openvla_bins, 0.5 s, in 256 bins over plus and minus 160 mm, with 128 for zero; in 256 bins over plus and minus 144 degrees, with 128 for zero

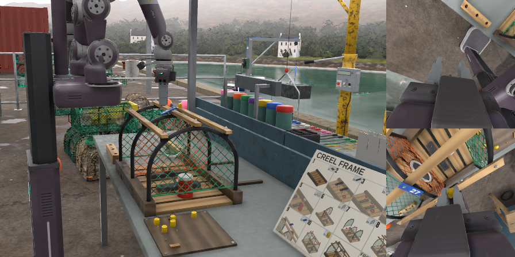R -111 -101 1465, -2 98 19, -5 19 -98, 17. L -617 -315 1966, -2 98 22, 64 18 -75, 40. Base. Camera 591, 2 -98 -21

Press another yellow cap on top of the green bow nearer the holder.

112 106 231 128 129 128 0 128 128 128 128 128 128 109 128 128 128
